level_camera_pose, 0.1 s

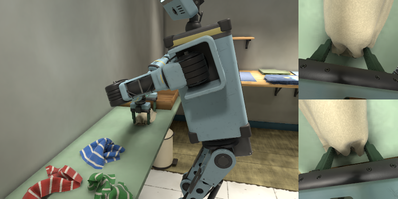R -20 534 1350, -2 100 -5, -96 0 28, 70. L -63 534 1161, 2 100 4, 96 0 -29, 79. Base. Camera 548, -1 32 95, 100 3 0
R495634587498600495404500528070 L484634540502600504596500471079 B500500500

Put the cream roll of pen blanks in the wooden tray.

R495634587499600495404500528060 L484634541501600504596500471070
